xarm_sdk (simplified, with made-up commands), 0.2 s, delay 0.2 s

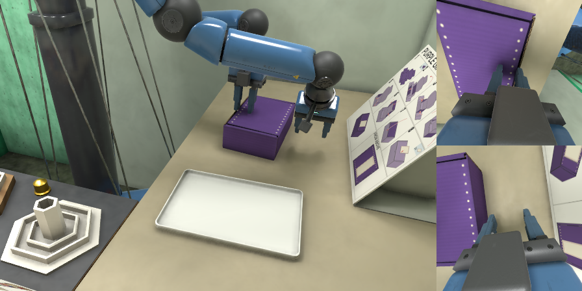R 602 -17 67, 3 47 -88, 100 -5 0, 60. L 410 17 86, -2 0 -100, -99 13 2, 30. Base. Camera 546 -811 483, -20 82 -54, 96 26 4
right.set_servo_cartesian([602.0, -17.3, 67.2, 179.8, -28.2, 87.0])
right.set_gripper_position(540)
left.set_servo_cartesian([410.5, 17.2, 86.4, 178.6, -0.1, -97.2])
left.set_gripper_position(267)
base.move(0.0, 0.0, 0.0)

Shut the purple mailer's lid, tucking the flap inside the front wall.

right.set_servo_cartesian([602.0, -17.3, 67.0, 179.9, -28.2, 87.0])
left.set_servo_cartesian([412.7, 16.9, 86.9, 170.4, 0.1, -97.2])
left.set_gripper_position(268)
